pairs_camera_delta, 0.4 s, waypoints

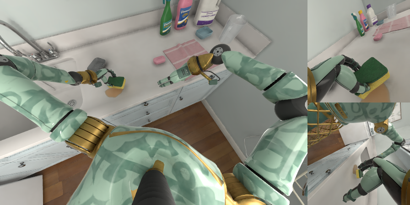R 71 -93 455, -24 1 97, -90 37 -22, 76, tips 13 -5 104, 18 84 105, 3 84 105. L -236 -126 590, 32 34 88, -16 94 -30, 45, tips 13 -10 104, 18 -68 105, 4 -68 105. Camera 564, 0 -39 -92

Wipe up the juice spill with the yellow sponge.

R: position x=-1 y=+0 z=+0 grip=+1 thumb thumb_x=+0 thumb_y=+0 thumb_z=+0 index index_x=+0 index_y=+0 index_z=+0 middle middle_x=+0 middle_y=+0 middle_z=+0 | L: position x=-2 y=+16 z=+36 rotation rx=-0.2 ry=+0.1 rz=+0.4 grip=-14 thumb thumb_x=+0 thumb_y=-3 thumb_z=+0 index index_x=+0 index_y=+2 index_z=+0 middle middle_x=+0 middle_y=+2 middle_z=-1
